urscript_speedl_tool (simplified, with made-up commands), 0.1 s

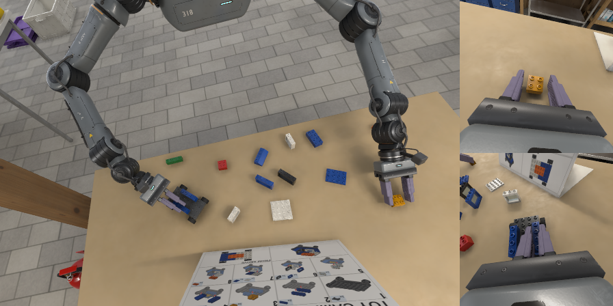R -284 730 208, 71 56 -44, -52 0 -85, 14. L 402 758 209, 11 54 -83, -99 0 -13, 50. Camera 785, -14 87 47, 99 15 0

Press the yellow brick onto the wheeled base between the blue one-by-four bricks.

right: speedl(in_tool([0.004, 0.004, -0.004, 0.00, 0.00, 0.00]), a=5)
right: rq_move(181)
left: speedl(in_tool([0.004, 0.000, 0.001, 0.00, 0.00, 0.00]), a=5)
left: rq_move(229)
